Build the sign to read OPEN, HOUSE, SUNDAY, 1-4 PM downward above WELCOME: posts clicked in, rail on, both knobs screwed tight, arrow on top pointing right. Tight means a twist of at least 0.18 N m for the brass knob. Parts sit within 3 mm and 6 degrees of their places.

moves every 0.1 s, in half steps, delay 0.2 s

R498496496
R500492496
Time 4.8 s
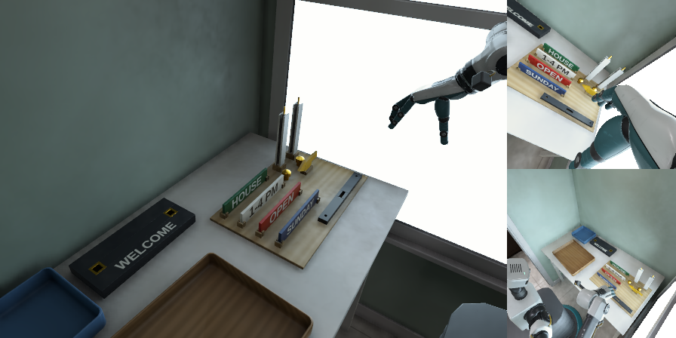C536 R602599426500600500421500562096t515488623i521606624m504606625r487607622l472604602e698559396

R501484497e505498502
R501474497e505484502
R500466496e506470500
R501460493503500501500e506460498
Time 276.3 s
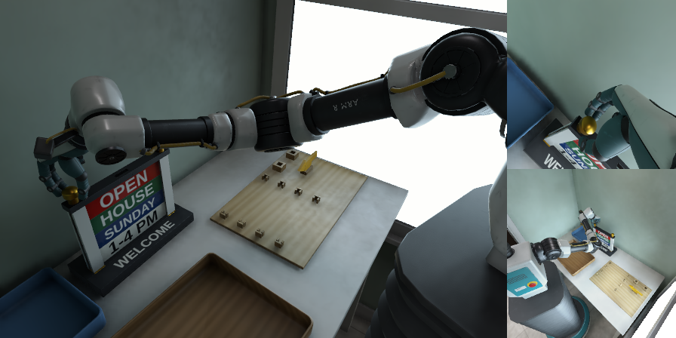C536 R418611383501600501401500516034t515522624i524571625m506571625r490541564l478539558e519576403

R500496494498476501500l501500501
hold
R502496499
hold
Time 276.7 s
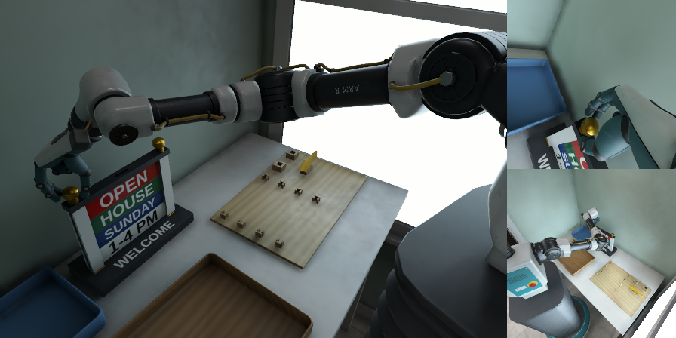C536 R418611382500600500400500493034t515522624i524571625m506571625r490541565l478539560e519571408

Rt500503500i500496500m500497500
Rt500510500i500495500m500495500
Rt500507500i500495500
Ri500495500m500495500
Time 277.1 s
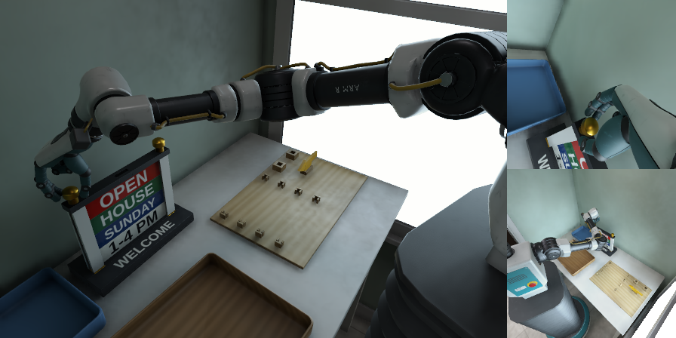C536 R418611382500600500400500493028t515525624i524568625m506569625r490541565l479539560e520570408

Rt500499500i500495500m501500500
Rt501512497i499495499m500495498l500500499
Rt503527490i498489496m499488495r500500497l500500497
Rt504536485i497485494m499484493
Rt504533487r500500497l501501497
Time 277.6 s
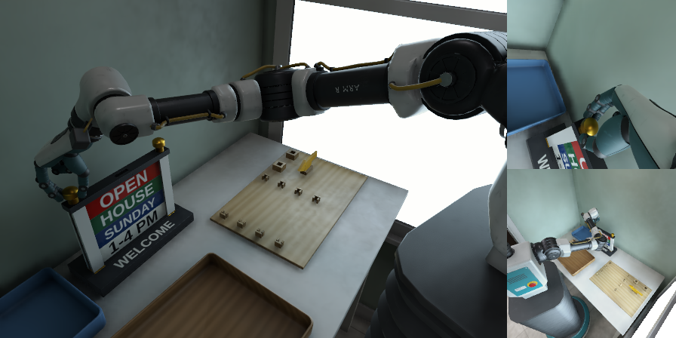C536 R418611382500600500400500493022t515528624i524564625m506567625r490541565l479539558e520570408

R501496497t504532487r500500497l501501498
Rm500484494l501501498
Rr500500497l500500498
Rt505534485i498484494m499483493l500500498
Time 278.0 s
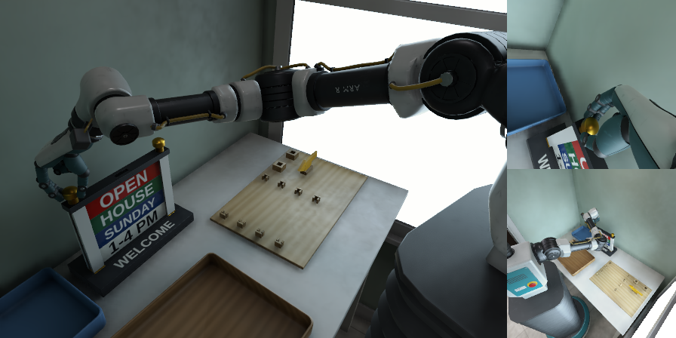C536 R418611382500600500400500493021t514529624i523564625m506566625r490541561l479540555e520571408

Rt505535485r500501497l500500498
Rt505535484l500501498
Rt505537483i498483494m500482492r500501498l502498501
hold
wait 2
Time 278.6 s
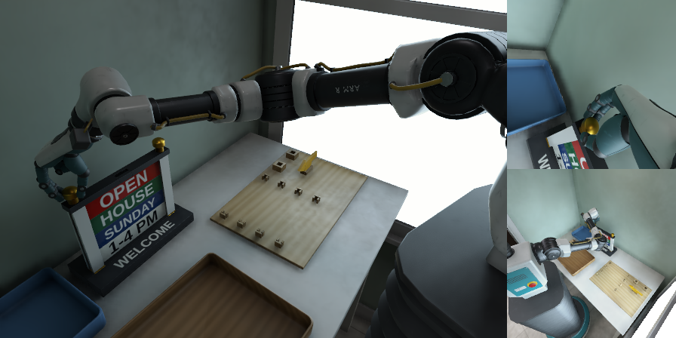C536 R418611382500600500400500493020t515530624i525563625m505566625r490542558l480538554e520571408

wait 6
R501496497500516500500
R499496498500530500500
R499496498500536500500
R501496497500536500500
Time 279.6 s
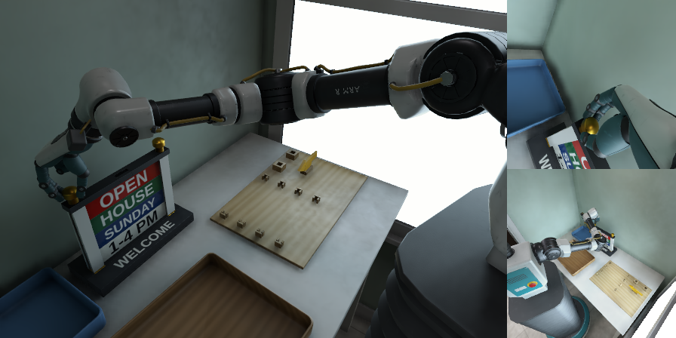C536 R418611382500600500400500504020t514530624i525563625m505566625r490542558l480538554e519573406

R501496497500522500500
R501496497502508499500
R502496499
hold
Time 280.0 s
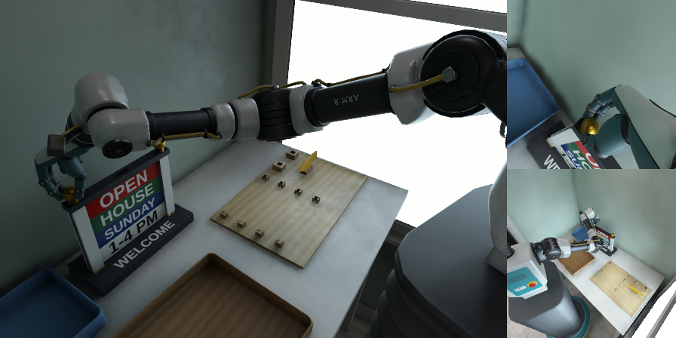C536 R418611382500600500402500521020t514530624i525563625m505566625r490542558l480538554e518578402

hold
hold
R502496499500516500500
R500496500500532500500
R500498500500538500500
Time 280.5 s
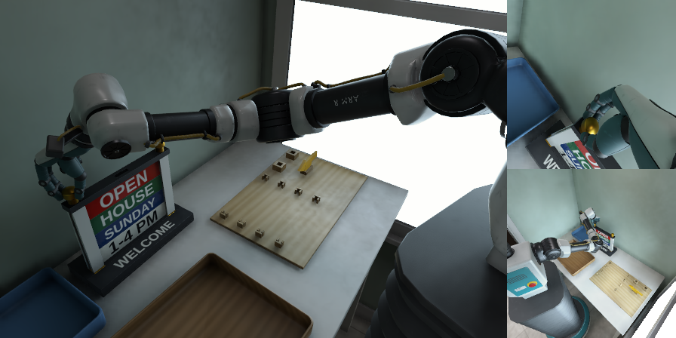C536 R418611382500600500403500525020t514530624i525563625m505566625r490542558l480538554e518579400

R500498500500538500500
R500498500500538500500
R500498500502534499500
R502496499502522499500
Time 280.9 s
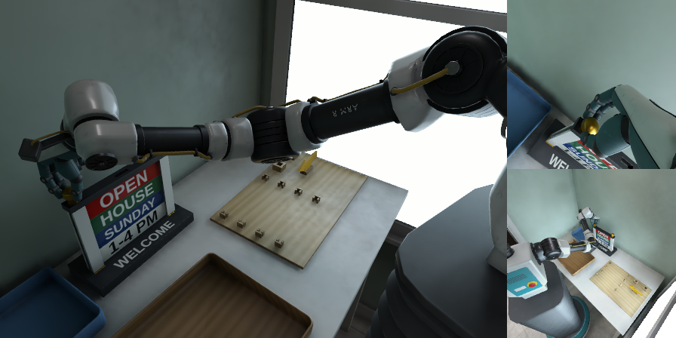C536 R417611382500600499414500551020t514530624i525563625m505566625r490542557l480538554e515585390

hold
hold
R503496501500516500500
R501498502500530500500
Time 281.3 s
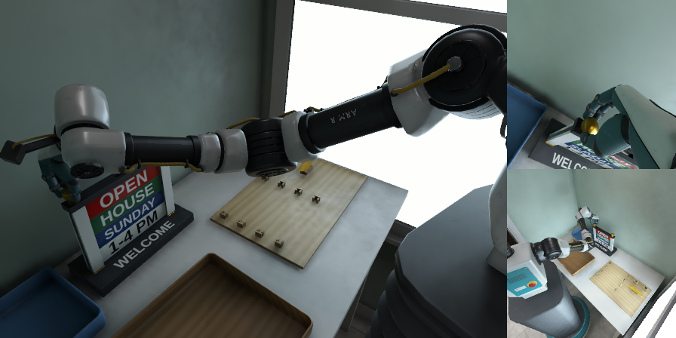C536 R417611382500600500419500559020t514530624i525563625m505566625r490542557l480538554e513587386

R500498500500536500500
R502496499502538499500
R503498501502538499500
R503498501500536500500
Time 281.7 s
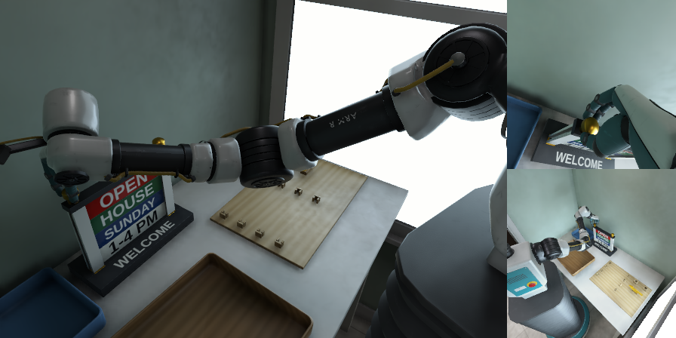C536 R417611382500600499434500575020t514530624i525563625m505566625r490542557l480538554e511587379

R503496501500522500500
hold
hold
R503496501500516500500
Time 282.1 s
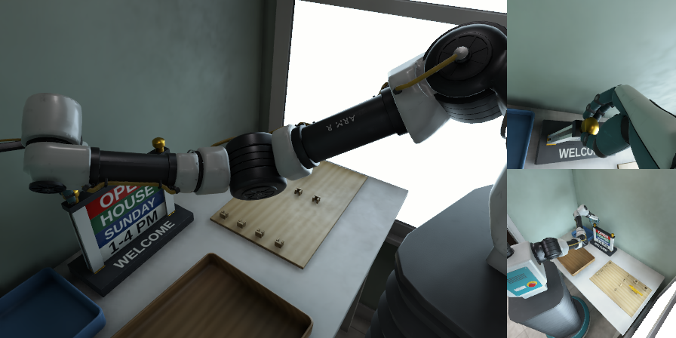C536 R417611382500600500450500587020t514530624i525563625m505566625r490542557l480538554e507587371

R503496501500532500500
R503498501500538500500
R503498501501538502500
R503496501500538500500
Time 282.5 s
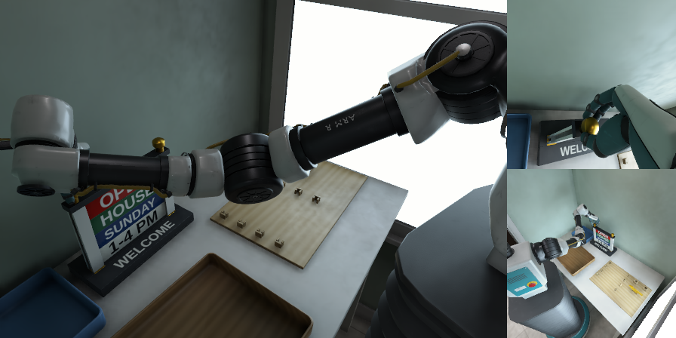C536 R417611382500600499466501594020t513530624i525562625m505566625r490542557l480538554e504584365

R504496500500536500500
R504496500502522499500
hold
hold
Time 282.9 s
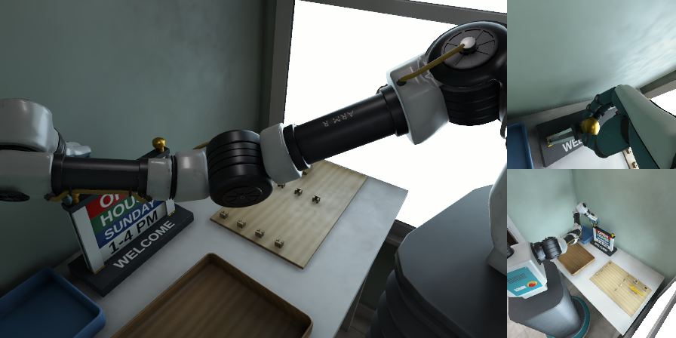C536 R417611382500600500488500599020t512530624i525562625m506567625r490542557l480538554e500580359

R508496503498494501500t506529489i497488496m500486494l500500501
R510494503498486501500t502510498i499496499m500495499l499500500
R510494503500482500500t499499500i500501500m500501500l501500500
R507494501500476500500t499497500i500503500m500503500l501500500
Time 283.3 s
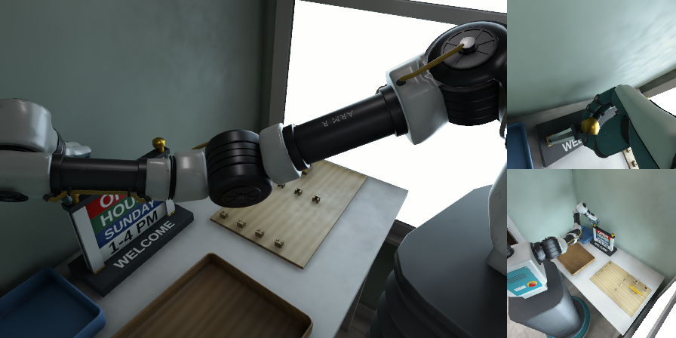C536 R417611382500600500484500599021t513529624i525563625m506567625r490542557l479538554e501580360

R507496501500450500500t498496499i500505500m500506500l501500500
R505496502500422500500t500494499i499507500m500507500r500498503l500500503
R503496503500404500500t501494500m500502500r500499506
R503494501498396501500t502497500i499503500
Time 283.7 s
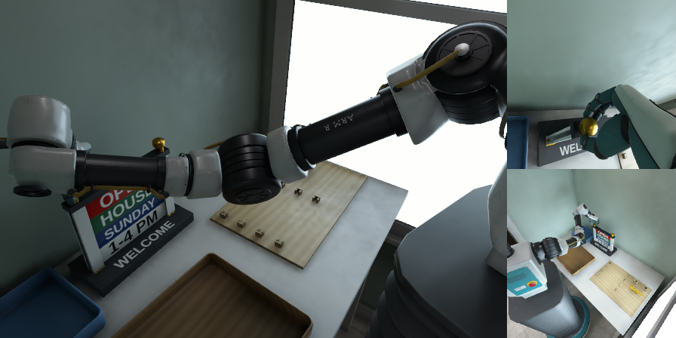C536 R417611383500600500458500591029t512525624i525567625m506571625r490542557l479538554e504585366

R503494497498392501500t502500500r500499503l500500502
R504494494498390501500t501502500r500500502
R503494492498400501500r500500502
R502494495498410501500l500501501
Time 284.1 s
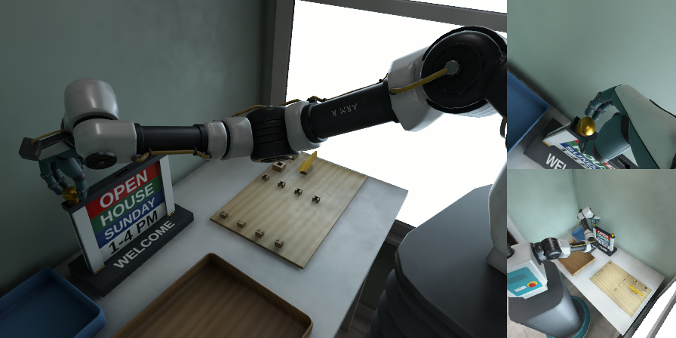C536 R418611383501600501404501527035t514521624i524571625m506572625r491540563l479538558e518580400

R500494496496424502500r500500502
R500492496497452503500l500501501
R501494497499482503500
Rl500500501
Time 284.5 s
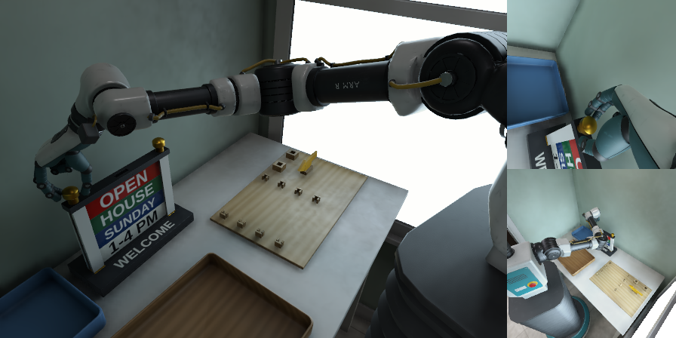C536 R417611383500600500403500477034t515522624i524571625m506572625r491540565l479539559e519568409

hold
Rt500504500i500496500m500495500
R504496498500506500500
R504496498500516500500t500504500i500496500m500495500
R503496497500542500500t500503500i500496500m500497500
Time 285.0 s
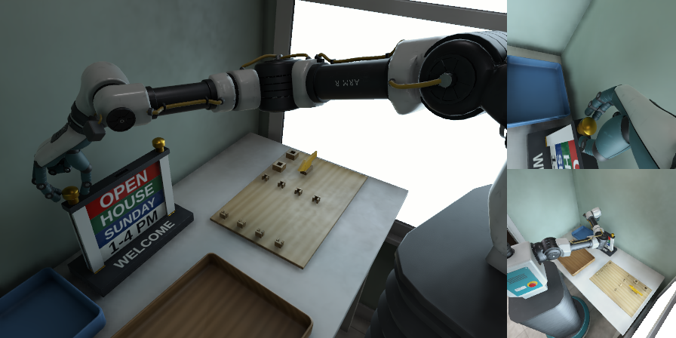C536 R417611383500600500403500474030t515524624i524569625m506569625r491540566l479539560e519566410

R503496497500568500500t501508498i499496499m500496498
R503498497500582500500t503526491i498488496m500488495r500500498l501501498
R502498499502590499500t506540481i497480493m499481491r500500497
R502498499502594499500t507540480i497480492m499481491l501500497
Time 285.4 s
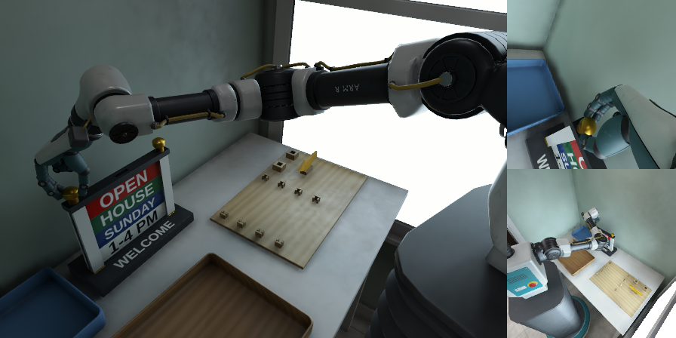C536 R418611383500600500401500510023t514528624i524566625m506566625r491540566l479539560e519576403

R502498499502598499500t509539481i497480492m499481491r500500497l500500497
R502498499502598499500t511535484i496482494m501483493r500500497
R503498501502596499500t512528489i496486496m501487495l500500498
R504498500501588497500t514521493i497491497m501490497r499500497l500501498
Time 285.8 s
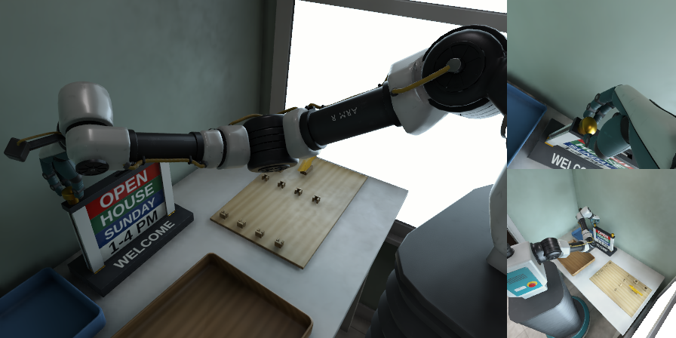C536 R417611382499600499430500572017t508531622i525563624m504564624r491540562l479539556e510587377

R504498498501582497500t516515496i498494498m500493498l500501498
R503496497502568499500t516510498i498495498m500498499r500501497l500501498
R500496494501538502500t514506500i498497499m500502501l500501498
Rt512503500i499497499m500503501r500501498l500501498
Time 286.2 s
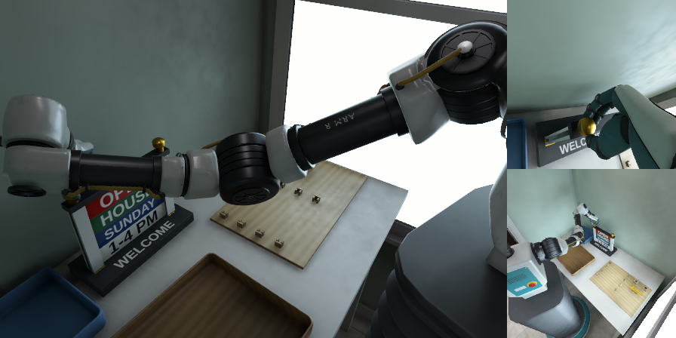C536 R418611383501600500487500599016t506531622i524564625m506560624r490540559l478541554e500579359

Rt509502500i499496499r499502499
Rt507504500i499494499l501500500
R497498499500496500500t504504499i499495499r500501500l500500501
R499498498500492500500t499502500i500499500r501499500
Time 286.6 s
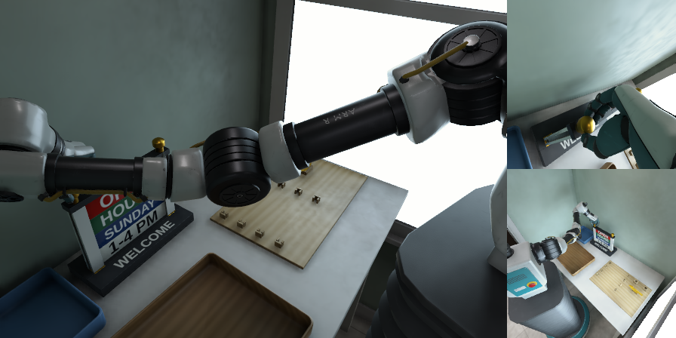C536 R418611382500600500498500600021t513529624i524567625m506563624r490541557l478542552e499577357

R499498498498478501500t497500500i500502500m500501500l499500500
R500498500498452501500t498497500i500504500m500503500r500499500l500500499
R501498502498428501500t499496500i500505500m500503500
R503498501500414500500i500502500l501500500
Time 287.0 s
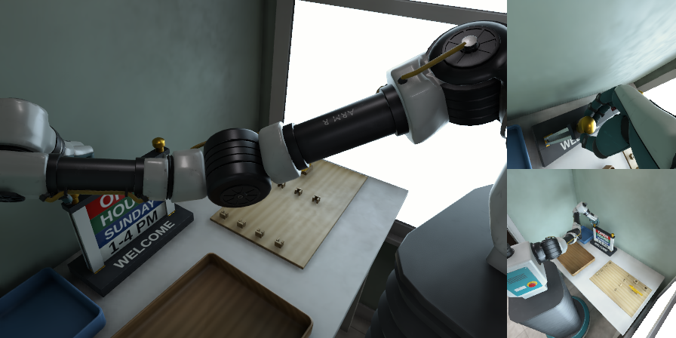C536 R418611382500600500486500599025t513527624i523568625m506566625r491541557l478541552e502582361

R504494500500406500500
R504494500498404501500t501498500m500502500r500499502l500500502
R504494498498404501500m500503500r500499506l500500503
R504496498498402501500t502499500m501503500l501498505
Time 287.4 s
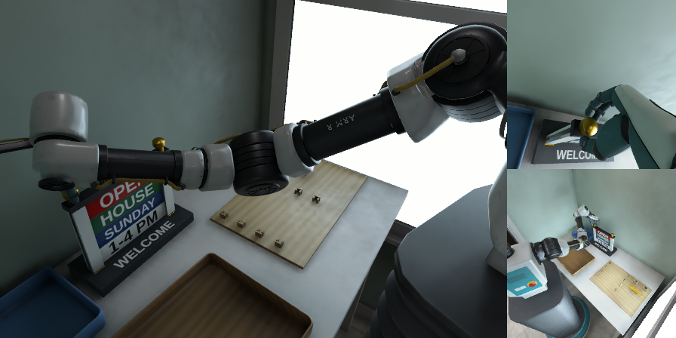C536 R417611383501600501430500571031t513524624i523571625m506568625r490541557l478541552e512587384

R501494497498406501500r500500503l500499503
R500494496498426501500r500500502l500500502
R501496493496452502500r500500502l500500502
R502498495498474501500
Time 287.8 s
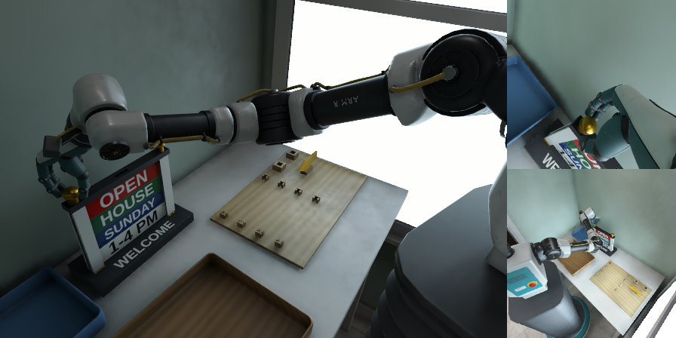C536 R418611383500600501400500510033t515523624i523571625m506571625r490540563l478540556e519574405

Rr500500502
Rr500500502l500500501
hold
Rl500499501
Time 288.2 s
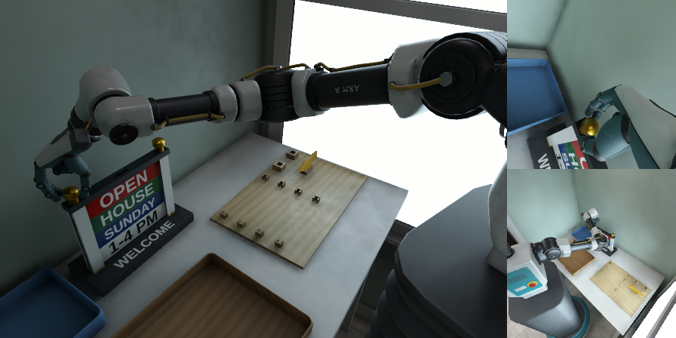C536 R418611382500600500400500493033t515523624i523571625m507571625r490540565l478540558e519571408

Rl501499501
hold
R499498498
hold
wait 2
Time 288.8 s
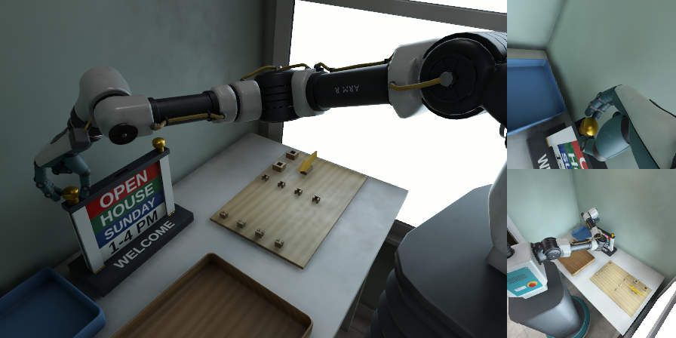C536 R417611382500600500400500493033t515523624i523571625m507571625r490540566l479539560e519571408

Rt500509500i500495500m500491500
hold
Rt500504500i500495500m500495500
Rt500498500i500495500m500501500
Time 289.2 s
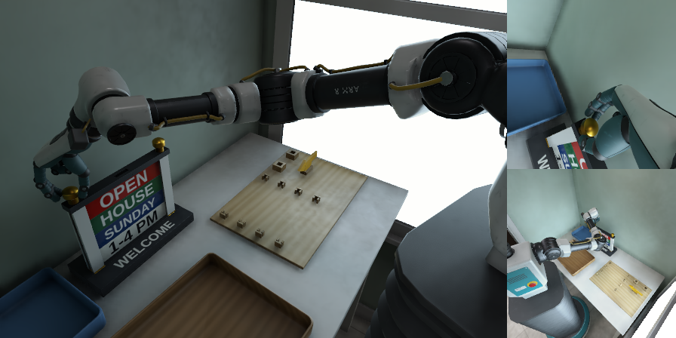C536 R417611382500600500400500493026t515526625i523567626m507566626r490540566l479539560e519571407

Rt500506499i500498500m500496499
Rt502522494i499492497m499489496r500501498l500500498
Rt504535487i498486495m499483493r500500497
Rl501500497
Rt503529490i499489497m499485494r500500497
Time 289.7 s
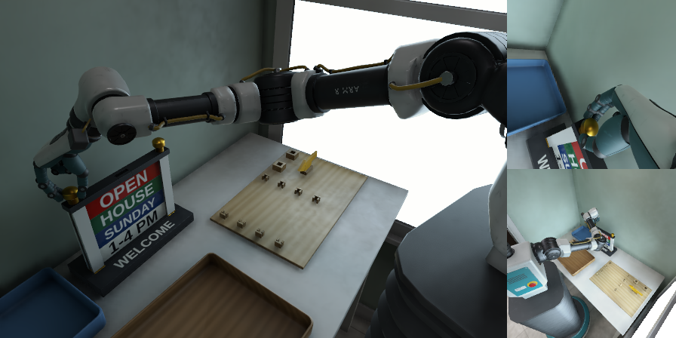C536 R417611382500600500400500493022t515527625i523563625m506566626r490540565l479539559e519571407

Rt502528490r500500497l501500497
Ri498489496r500500497
Rt503531487i498488495m500483492r500500497l500500498
Rt504535485i498486495m500481492r500500497l500500498
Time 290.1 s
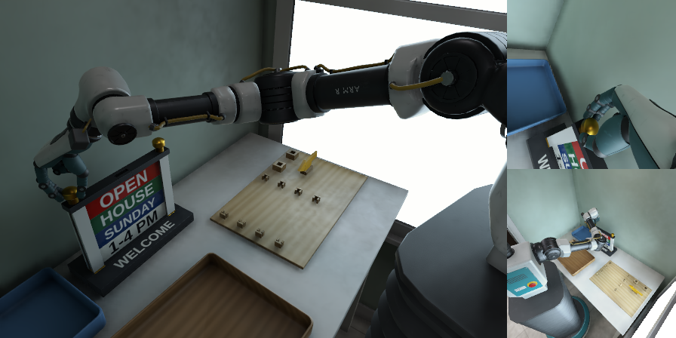C536 R417611382500600500400500493021t515528625i524563625m506565626r491540561l480539555e519571407

Rt504538482i498484494m499479490l500500498
Rr499501498l500501498
Rl501499501
hold
Ri496486495r500500499
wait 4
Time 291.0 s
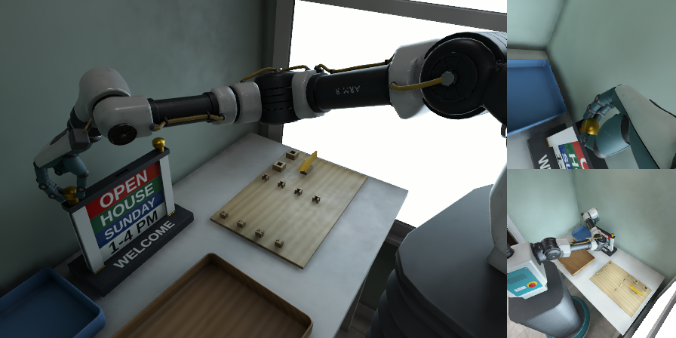C536 R418611381500600500400500493020t514529624i523562625m504566625r490540558l479538554e519571407

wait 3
R501496502500516500500
R501496502500532500500
R500496500502538499500
R501496502502538499500
R502496504500524500500
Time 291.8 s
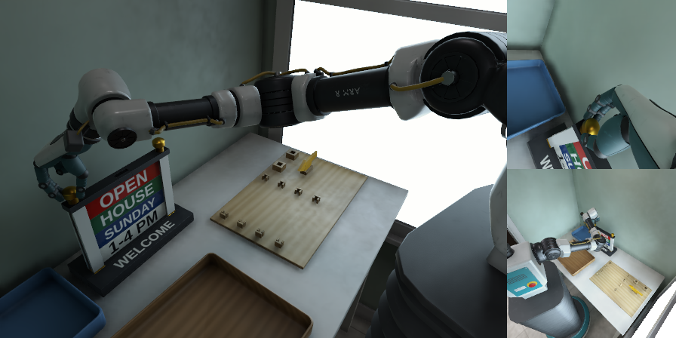C536 R417611381500600499400500507020t511529624i523561624m505566626r490540558l479538554e519576404

hold
R502496506502504499500
hold
hold
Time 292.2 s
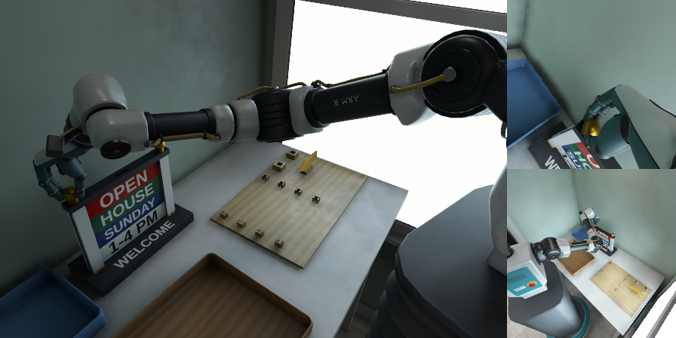C536 R417611381500600499402500520019t508529624i523560624m505566626r490540558l479538554e518578401

R502496506502518499500
R502496506502534499500
R502496506502540499500
R502496506502538499500
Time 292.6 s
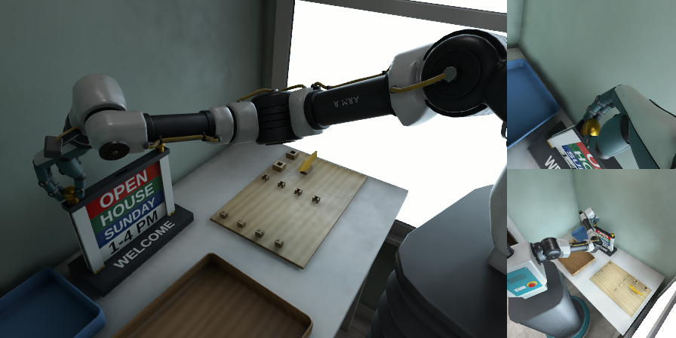C536 R417611381500600499404500527019t507529623i523559624m505566626r490540558l479538554e517581397

R503496507502524499500
hold
R506496508502506499500
hold
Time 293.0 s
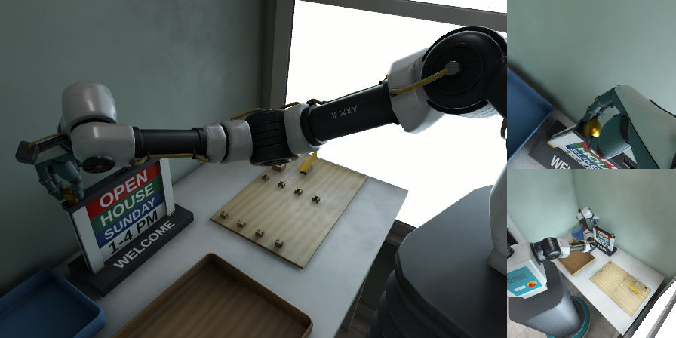C536 R417612381500600499411500545018t504529623i523557624m505567626r490540558l479538554e515585391

hold
R505496507502512499500
R505496507502522499500
R506496508501526497500
